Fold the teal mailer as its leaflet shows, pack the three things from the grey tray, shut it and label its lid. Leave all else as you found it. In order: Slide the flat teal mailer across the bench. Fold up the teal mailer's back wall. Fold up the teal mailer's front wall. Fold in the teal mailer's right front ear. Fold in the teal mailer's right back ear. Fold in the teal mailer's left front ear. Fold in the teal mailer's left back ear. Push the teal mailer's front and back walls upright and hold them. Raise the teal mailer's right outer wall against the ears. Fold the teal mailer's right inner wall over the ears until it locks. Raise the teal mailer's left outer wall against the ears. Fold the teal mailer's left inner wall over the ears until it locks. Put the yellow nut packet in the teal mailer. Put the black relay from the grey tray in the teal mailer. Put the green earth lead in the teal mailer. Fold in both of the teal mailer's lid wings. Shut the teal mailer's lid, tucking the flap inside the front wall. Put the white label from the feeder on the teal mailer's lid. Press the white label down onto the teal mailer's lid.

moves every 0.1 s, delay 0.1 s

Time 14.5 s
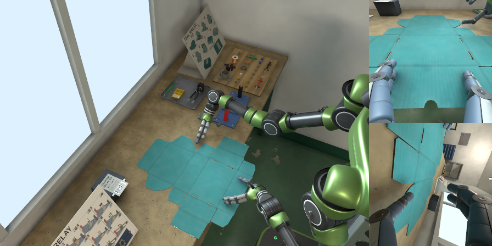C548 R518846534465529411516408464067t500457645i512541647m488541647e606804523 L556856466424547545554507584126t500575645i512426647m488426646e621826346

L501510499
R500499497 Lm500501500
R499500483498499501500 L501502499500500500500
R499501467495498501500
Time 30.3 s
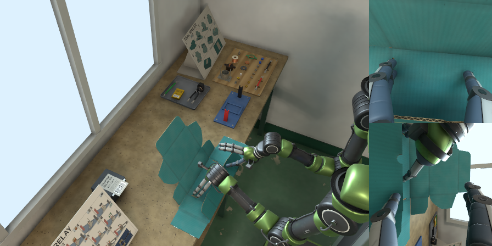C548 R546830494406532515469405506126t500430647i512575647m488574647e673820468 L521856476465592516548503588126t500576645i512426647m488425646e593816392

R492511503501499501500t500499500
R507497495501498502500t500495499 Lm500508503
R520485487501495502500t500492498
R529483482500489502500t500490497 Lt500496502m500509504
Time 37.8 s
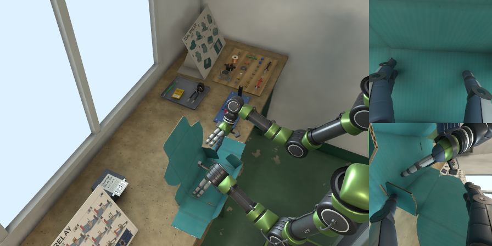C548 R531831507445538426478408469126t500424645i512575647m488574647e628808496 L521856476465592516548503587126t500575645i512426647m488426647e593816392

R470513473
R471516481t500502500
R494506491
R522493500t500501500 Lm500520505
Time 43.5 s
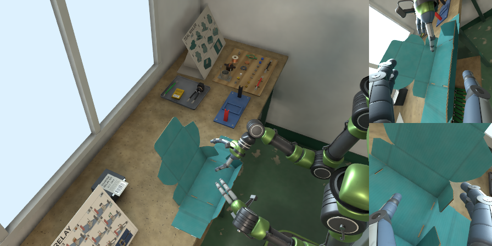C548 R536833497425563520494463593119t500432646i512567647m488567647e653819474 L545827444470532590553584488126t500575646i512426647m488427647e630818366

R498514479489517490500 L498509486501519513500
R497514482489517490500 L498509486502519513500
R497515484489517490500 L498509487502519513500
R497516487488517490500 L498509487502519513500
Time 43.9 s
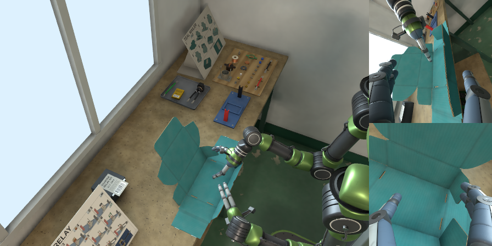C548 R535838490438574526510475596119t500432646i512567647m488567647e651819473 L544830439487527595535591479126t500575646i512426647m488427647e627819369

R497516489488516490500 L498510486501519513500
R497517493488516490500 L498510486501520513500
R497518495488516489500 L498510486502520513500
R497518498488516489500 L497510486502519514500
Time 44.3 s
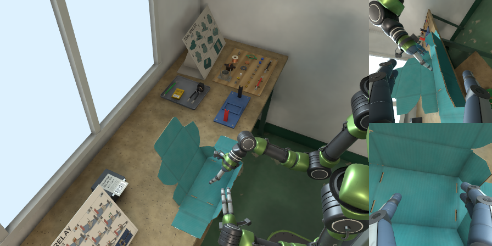C548 R534844486453584525528487595119t500432646i512567647m488567647e646818473 L544833434506524597515596475126t500575646i512426647m488427647e621820371

R498517500488515490500 L498509487502518513500
R499512501492511494500 L499506491501513509500
hold
hold
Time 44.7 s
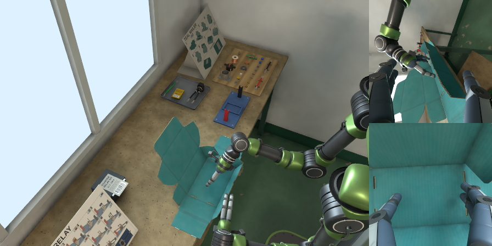C548 R533851486468592520543495590119t500432646i512567647m488567647e641817474 L543837430523524594495597477126t500575646i512426647m488427647e616820372

hold
R501499500500500500500
hold
hold
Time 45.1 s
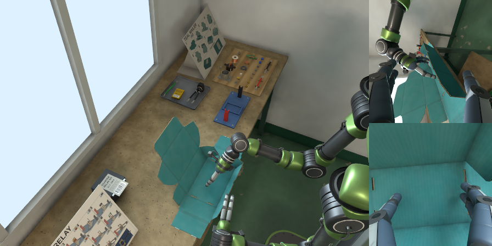C548 R533851486468593520545496589119t500432646i512567647m488567647e641817474 L543837430525524594494597477126t500575646i512426647m488427647e615820372

hold
L501500501
hold
hold
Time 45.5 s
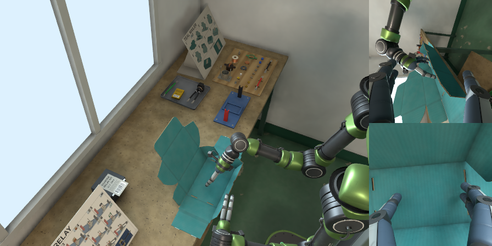C548 R533851486468593520545496589119t500432646i512567647m488567647e641817474 L543837430525524594494597477126t500575646i512426647m488427647e615820372

hold
R501508502
R500517503 L499499501
R500522503 L488500507
R500520501 L476500513
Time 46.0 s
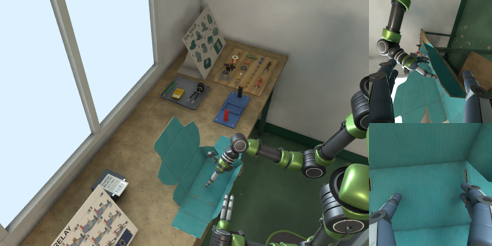C548 R533853487468593520545496589119t500432646i512567647m488567647e641817474 L543837430524524594494597477126t500575646i512426647m488427647e615820372

R501513500 L466496515
L463491516
Rm500498500 L463489520
L468490526
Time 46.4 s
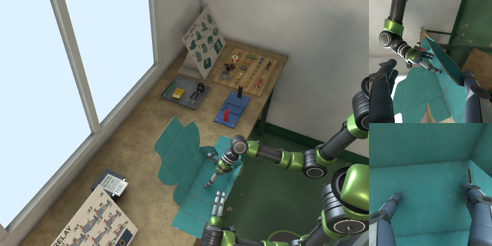C548 R532856487467592520545496589119t500432645i512567647m488569646e641817474 L533836434525524594494597477126t500575646i512426647m488427647e604820374

Rt500499500m500497501 L477492534
L487493539t500499500
Rm500496502 L498496541
L507498541
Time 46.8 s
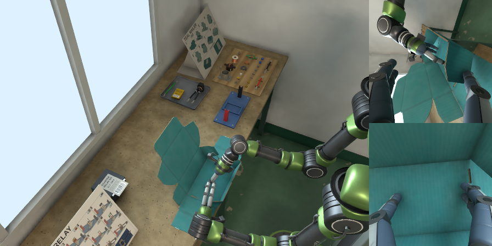C548 R532856487467592520545497589119t500432645i512567647m488569645e641817474 L524833445525524594494597477126t500576645i512426647m488427647e594818377

Rm500495502 L517502537
L525506533
Rm500495502 L532510525
L531511516t500499500
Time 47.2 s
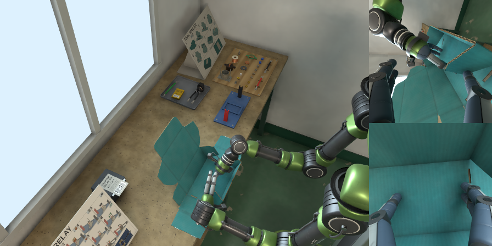C548 R532856487467592520545496589119t500432645i512567647m488569646e641817474 L529833458525524594494597476126t500575645i512426647m488427647e595818379

Rm500494503 L506500504
L476489492t500499500
L453488478
Rm500494502 L447496467
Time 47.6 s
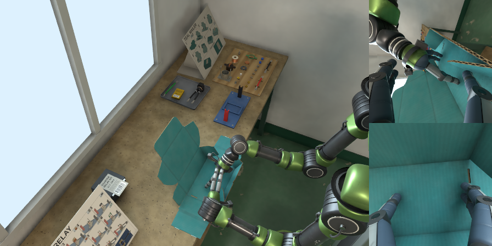C548 R532856487467592520545496589120t500431645i512567647m488568646e641817474 L533834461524524594494597477126t500574645i512426647m488427647e598819379

L446503462t500501500
Rt500499501 L445505463
Rm500493502 L442506467
Rt500500501 L442506473
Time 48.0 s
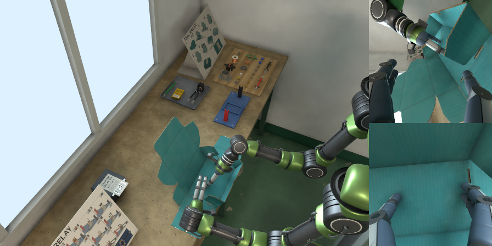C548 R532856487468592520545496589120t500431645i512567647m488568647e641817474 L514834449525524594494597477126t500575645i512426647m488427647e584815380

L458505483
Rt500502500i500499500m500496501
Rt500506501i500496501m500494502
R502513501t500509502i500493501m500491502
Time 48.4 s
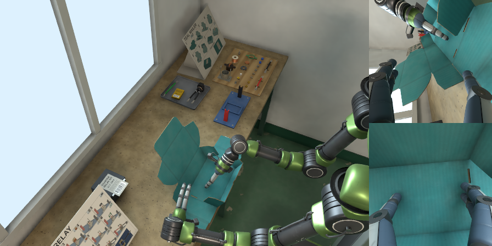C548 R532856487467592520545497589119t500431646i512567647m488569646e641817474 L498835442525523594494597477126t500575645i512426647m488427647e570810380

hold
Rt500506501i500498500m500492502
Rt500504501i500502500m500494502
Rt500503501i500503500 L500500501
Rt500502501i500504500m500495502 L499501502
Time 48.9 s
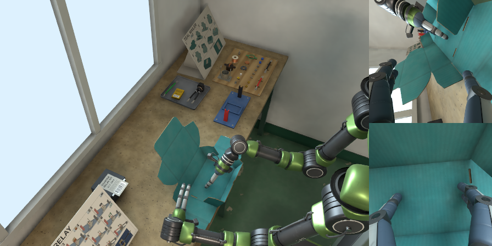C548 R532856487467592520545497589117t500432645i512562648m488570645e641817474 L498835442524524594494597477126t500575645i512426647m488427647e570810380

Rt500501501m500496502
Ri500502499
hold
Rt500501500m500497501
hold
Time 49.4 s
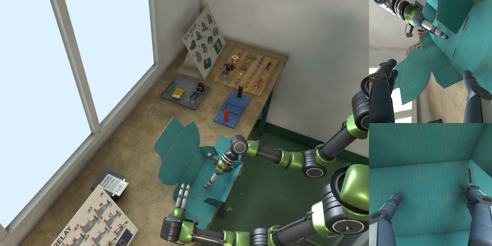C548 R532856487467592520545497589119t500432646i512566647m488569646e641817474 L498836442524524594494597477126t500575645i512426647m488427647e570810380

Ri500501500 L496500503499503501500
Rt500500501 L488502508496508502500
L481502513494513502500
L477503516493515503500
Rm500498501 L477503516493516503500
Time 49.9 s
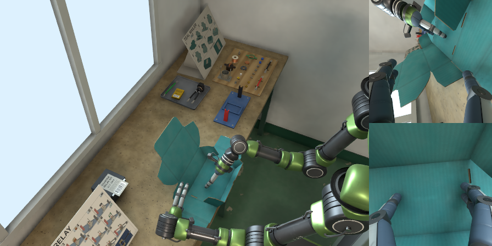C548 R532856487467592520545497589120t500431646i512567647m488569646e641817474 L495836444531527591491596474126t500575645i512426647m488427647e563806382

L477503516492516503500
Rt500501500 L477503517493513503500
Rm500497501 L475504520496508502500
L487505526
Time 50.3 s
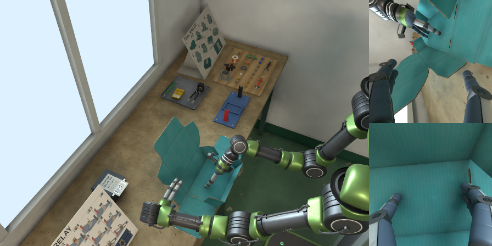C548 R532856487467592520545497589120t500432646i512567647m488569646e641817474 L487837449547536581482593469126t500575645i512426647m488427647e547792389

L506504533
L524500526
Rm500497502 L533493507
L536487491
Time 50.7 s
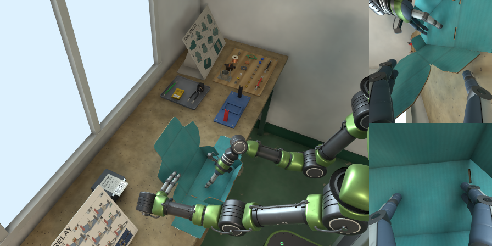C548 R532856487467592520545497589120t500432645i512567647m488569645e642817474 L486839459549537579480593469126t500575645i512426647m488427647e543786395

L539485486
L540486494
L540488505
L538491517
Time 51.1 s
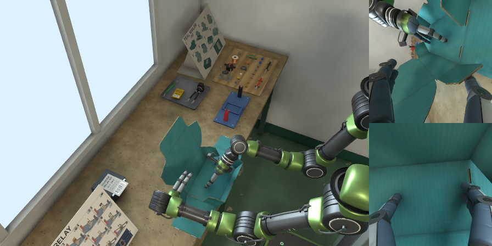C548 R532856487467592520545496589119t500432645i512567647m488569646e641817474 L499834456548538579480593468126t500575645i512426647m488427647e558801391

L533494526
L526498534
L517504539
L508510541
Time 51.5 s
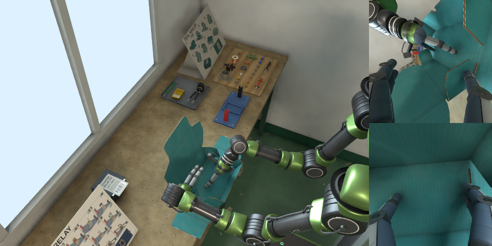C548 R532856487467592520545496589119t500432645i512567647m488569646e641817474 L511832463548538579480593468126t500576645i512426647m488427647e566806392

L498515541t500498501
R502505501 L499511524
R502491501 L509498497
R506478497502497501500 L515491468
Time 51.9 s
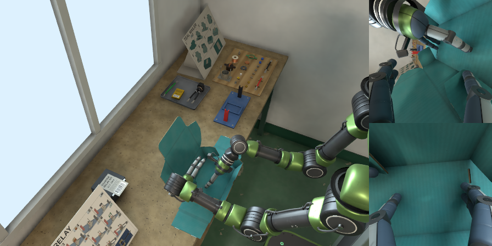C548 R532856487468593520545496589120t500431645i512567647m488569646e641817474 L512835476549537579480593468126t500575646i512426647m488427647e565803398

R514467491507491505500m500499500 L512491450
R523464484511486507500t500499500i500501500 L506497441
R527467482513484508500t500499500m500501500 L501501439t500501500
R525469483513484509500m500501500 L499504449501497497500
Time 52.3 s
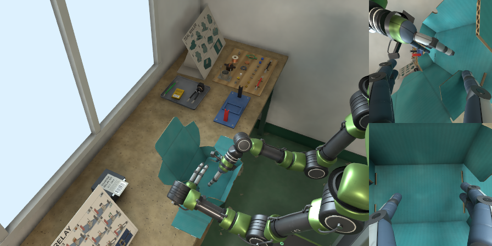C548 R536847485463590523537492592118t500432646i512567647m488567647e645818473 L516833463548537579480593468126t500574646i512426647m488427647e571809390

R524471484513484509500 L497505468502492492500
R523472484513484508500 L497505483503487487500
R523474484513484508500 L497505491503484484500
R521476485513484508500 L497504492503483484500
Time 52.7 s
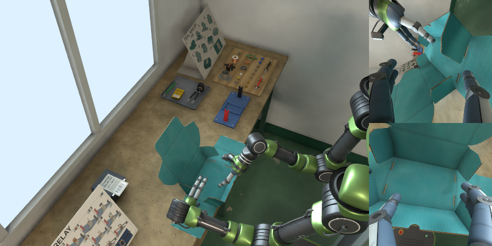C548 R544836479449581528520480596120t500431646i512568647m488568647e656820470 L515835449544532584490595469126t500575646i512426647m488427647e574811384

R520480485513484508500 L497503492503483484500
R518483486514484507500 L497503492504483484500
R516487486514484507500 L498503492504483483500
R514490487515484507500 L498502492503483483500
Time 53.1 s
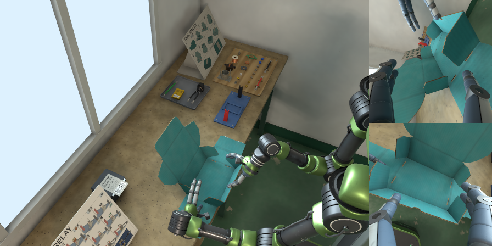C548 R551828473436571529504465594120t500431646i512568647m488568647e665820469 L513836446531521593515595473126t500575646i512426647m488427647e577813381

R512493487514484507500 L498502492503484483500
R511495488514484507500 L498501492503484483500
R509497488514484506500 L498501492503484483500
R508499488515484506500 L498500491502484483500
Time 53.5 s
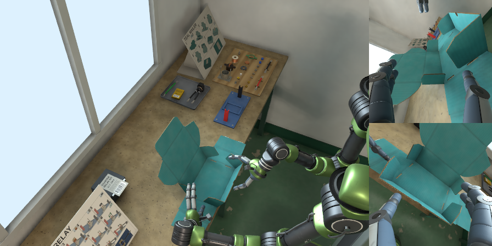C548 R554825469425560527490449585120t500431646i512568647m488568647e672820469 L511836444515513598539590482126t500575646i512426647m488427647e581815378

R506500489515484506500 L499499491502485482500
R504502489515484506500 L499499491502485482500
R503503490515484505500 L499499491502486481500
R501504489515484505500 L499499492502486481500
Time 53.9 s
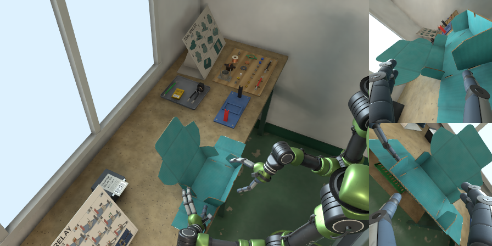C548 R556825465416550522479434572120t500431646i512568647m488568647e678819470 L510836441499509600560580494126t500575646i512426647m488427647e586816376

R500504490514484504500 L499498491501486481500
R499505490514484504500 L499498491501486481500
R498506491515484504500 L499497491501487481500
R498505493512486504500 L500498492501490484500
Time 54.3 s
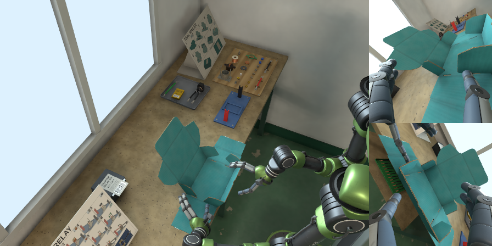C548 R556826461410542513470421554120t500431646i512568647m488568647e681819471 L509836438484510598577564507126t500575646i512426647m488427647e591818374

L500499495500494490500
R500501499503497501500
hold
L501499500
